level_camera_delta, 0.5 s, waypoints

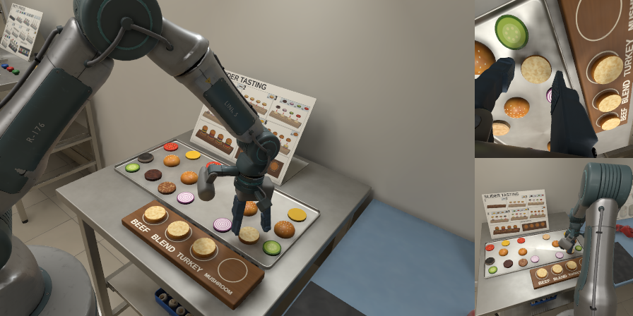R 39 603 640, -11 99 -3, -97 -12 -23, 63. Base. Camera 648, 3 52 85, 100 -6 0

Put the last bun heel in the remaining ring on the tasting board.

R501529501500500499484 B500500500
